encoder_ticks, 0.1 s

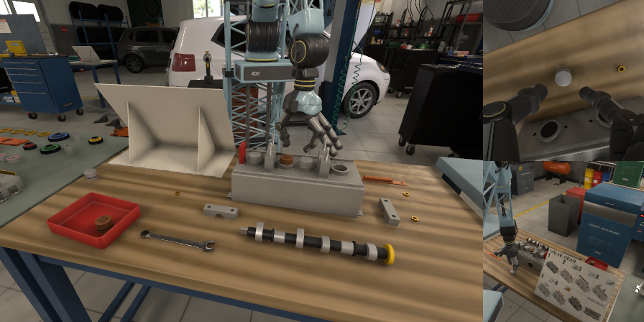R joints 10 35 12 129 -25 18 -21, 553 -2 81, 1 -1 -100, 71 71 0, 48, tips 0 -37 176, 30 124 157, 0 35 178, -30 125 157. Torso joints 578. Base. Camera 1221 -312 394, -87 16 -47, 18 98 0
2160,2443,2180,3518,1761,2248,1809,48,0,-37,176,30,124,157,0,35,178,-30,125,157,578,0,0,2048

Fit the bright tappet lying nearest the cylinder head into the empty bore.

2148,2454,2169,3518,1757,2234,1816,48,0,-37,176,30,124,157,0,36,178,-30,124,157,578,0,0,2048
